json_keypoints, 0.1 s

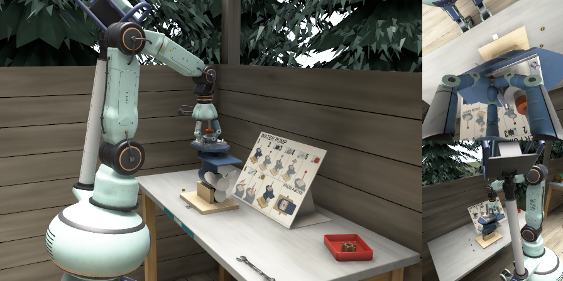R 303 58 986, 0 0 -100, 84 54 -1, 8, tips 0 -13 132, 10 5 131, -10 5 132. Base. Camera -430 -1376 1313, 46 87 -20, 88 -47 0
{"arm": {"points": [303.1, 58.6, 1105.5, 291.0, 50.5, 985.6, 314.4, 65.5, 985.4], "thumb": [0.0, -12.6, 131.8], "index": [10.0, 5.1, 131.4], "middle": [-10.5, 5.3, 131.9]}, "base": [0.0, 0.0, 0.000]}

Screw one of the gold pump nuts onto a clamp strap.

{"arm": {"points": [302.9, 58.6, 1105.0, 290.6, 50.4, 985.1, 314.2, 65.5, 984.9], "thumb": [0.0, -14.0, 131.7], "index": [11.1, 5.2, 131.4], "middle": [-11.1, 5.9, 131.9]}, "base": [0.1, 0.0, 0.000]}
